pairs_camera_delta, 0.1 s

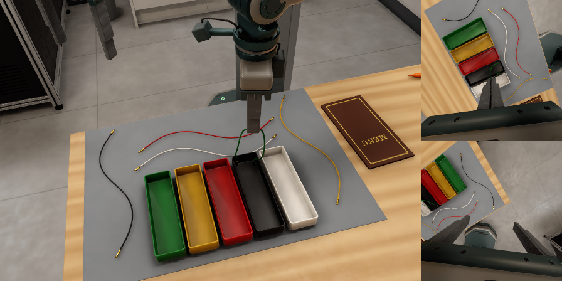R -265 -202 758, 6 67 74, -88 -31 35, 128. L 81 -30 688, 6 67 74, 6 -74 66, 1. Camera 680, -6 -67 -74

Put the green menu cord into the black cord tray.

R: position x=+0 y=+0 z=+0 | L: position x=+13 y=+62 z=-8 rotation rx=-0.5 ry=-0.9 rz=-0.9 grip=-1
